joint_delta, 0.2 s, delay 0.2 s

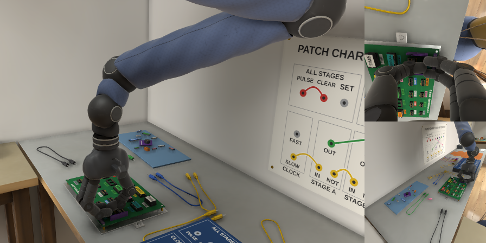R joints 71 63 -115 137 -65 -36 20, 362 -321 26, 0 0 -100, -73 68 0, 0, tips 0 -8 155, 15 5 157, -15 6 157. Torso joints 840. Camera -346 -635 507, 94 18 -30, 20 -98 4

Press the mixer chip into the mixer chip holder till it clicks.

R516499493509490508516504t500492503i500509502m500508503
